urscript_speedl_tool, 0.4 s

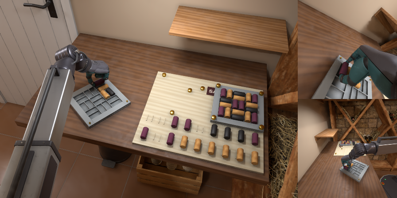R -215 820 823, -1 100 0, 78 1 62, 21, tips 15 15 122, 15 69 123, 7 33 70, -8 29 64, -17 31 57. Base. Camera 1725, 0 75 66, 100 0 0

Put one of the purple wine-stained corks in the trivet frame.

speedl(in_tool([-0.001, 0.001, 0.023, 0.00, 0.00, 0.00]), a=5)
rq_move(239)
set_thumb([0.000, 0.000, 0.000])
set_index([0.000, 0.000, 0.000])
set_middle([0.000, 0.000, 0.000])
set_ring([0.000, 0.000, 0.000])
set_little([0.000, 0.000, 0.000])
set_base([0.000, 0.000, 0.000])
